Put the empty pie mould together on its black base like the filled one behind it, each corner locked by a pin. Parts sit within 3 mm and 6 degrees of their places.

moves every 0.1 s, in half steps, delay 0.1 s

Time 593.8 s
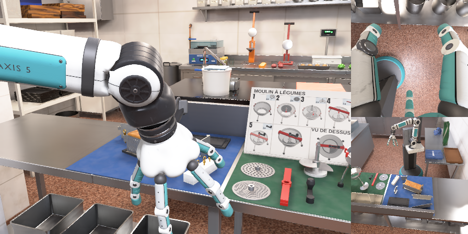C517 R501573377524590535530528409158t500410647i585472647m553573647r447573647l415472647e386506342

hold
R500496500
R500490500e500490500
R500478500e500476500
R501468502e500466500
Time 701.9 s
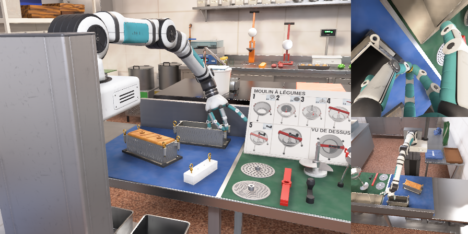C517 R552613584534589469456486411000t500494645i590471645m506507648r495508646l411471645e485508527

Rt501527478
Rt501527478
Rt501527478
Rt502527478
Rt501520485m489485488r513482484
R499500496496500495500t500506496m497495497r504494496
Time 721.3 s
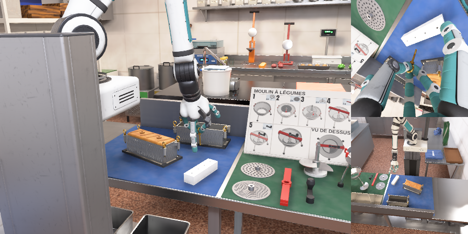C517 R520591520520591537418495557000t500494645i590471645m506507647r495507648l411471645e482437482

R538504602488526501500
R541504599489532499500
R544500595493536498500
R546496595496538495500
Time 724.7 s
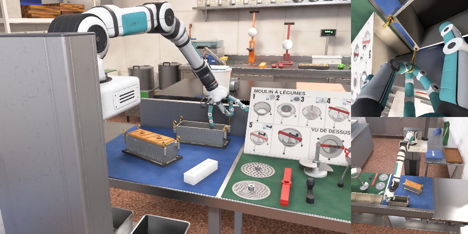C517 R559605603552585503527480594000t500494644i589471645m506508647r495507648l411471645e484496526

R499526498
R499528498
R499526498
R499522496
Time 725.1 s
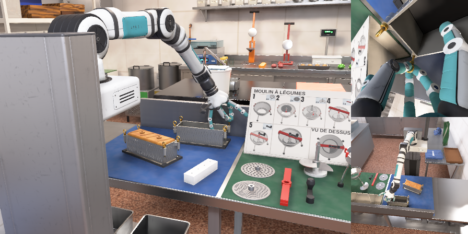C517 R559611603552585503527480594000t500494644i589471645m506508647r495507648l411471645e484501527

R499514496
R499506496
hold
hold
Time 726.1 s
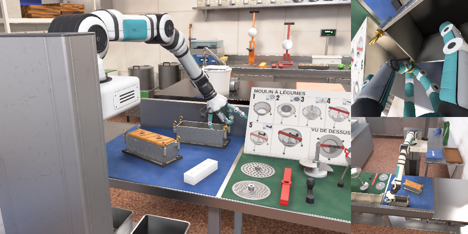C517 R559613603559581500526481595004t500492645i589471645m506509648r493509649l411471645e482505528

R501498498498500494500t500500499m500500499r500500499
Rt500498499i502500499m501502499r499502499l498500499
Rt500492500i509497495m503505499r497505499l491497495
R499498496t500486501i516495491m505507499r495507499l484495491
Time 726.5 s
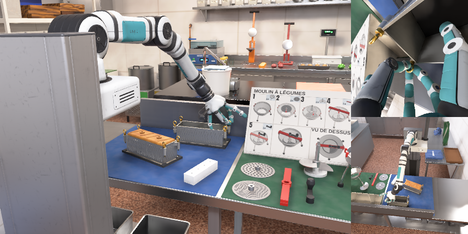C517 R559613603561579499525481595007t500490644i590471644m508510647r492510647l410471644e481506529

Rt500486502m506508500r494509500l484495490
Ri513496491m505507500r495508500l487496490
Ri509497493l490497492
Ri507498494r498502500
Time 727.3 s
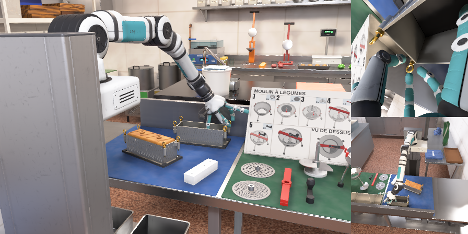C517 R559613603561579500525481595034t500475646i612464630m514520647r485520647l387464629e481506529

R499484498i501500499
R499472496
R499448496498498499500
R499428496498496499500
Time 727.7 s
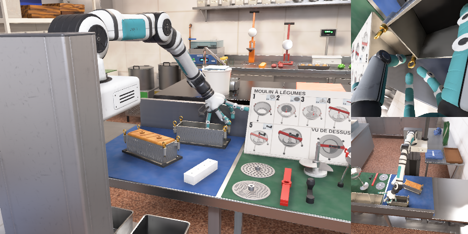C517 R559608603562579499524482595034t500475646i613464629m515520647r485520647l387464629e481500528

R496426493491488496500
R494438487484478494500
R492454486481472491500
R492466486481472491500
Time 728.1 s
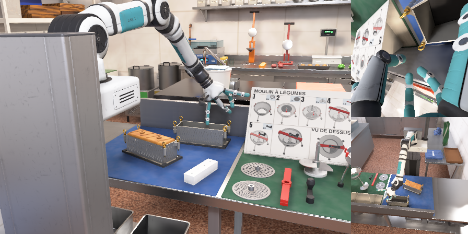C517 R558594601565576501510490599034t500475646i613464629m515520647r485520647l387464629e479487527

R490476486481472491500
R490478488481472493500
R492478486481472493500
R494478485481472491500
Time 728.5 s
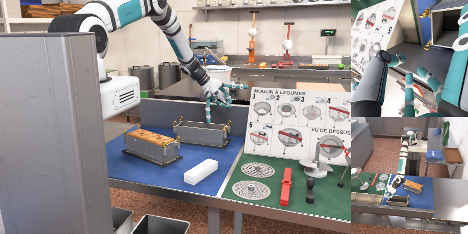C517 R556589599569572505489504599034t500475646i613464629m515520647r485520647l387464629e477479525

R492480486481472491500
R492480488481472491500
R492478486481472491500
R492480486481472493500
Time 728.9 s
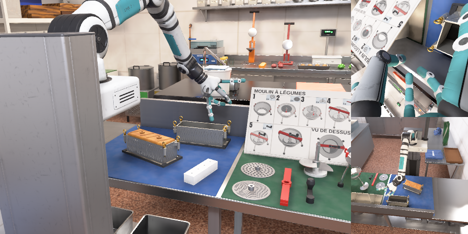C517 R555585597572569509469520593034t500475646i613464629m515520647r485520647l387464629e476473523

R494480487483474492500
R494482487484478494500
R495488491488484495500
R498492494493490498500
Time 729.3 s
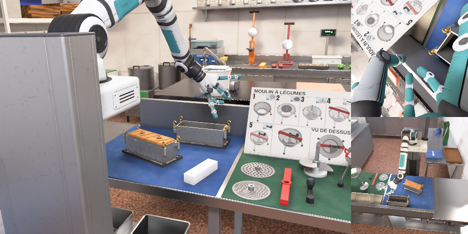C517 R553582595573567514455532584034t500475646i613464629m515520647r485520647l387464629e475468521

R499496496498496499500
hold
hold
hold
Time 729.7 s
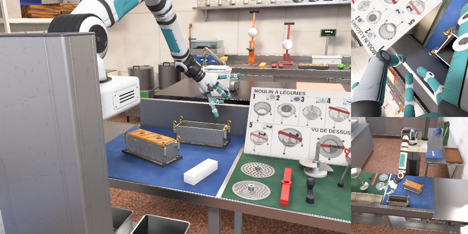C517 R553582595573566514454533582034t500475646i613464629m515520647r485520647l387464629e475468521

hold
hold
hold
hold
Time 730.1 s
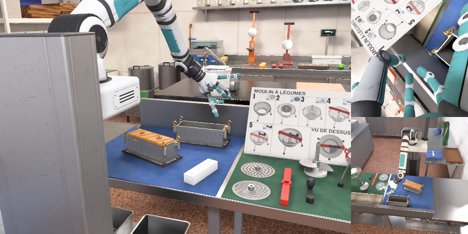C517 R553582595573566514454533582034t500475646i613464629m515520647r485520647l387464629e475468521

hold
hold
hold
hold
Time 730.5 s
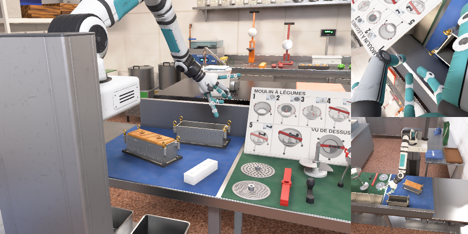C517 R553582595573566514454533582034t500475646i613464629m515520647r485520647l387464629e475468521

done
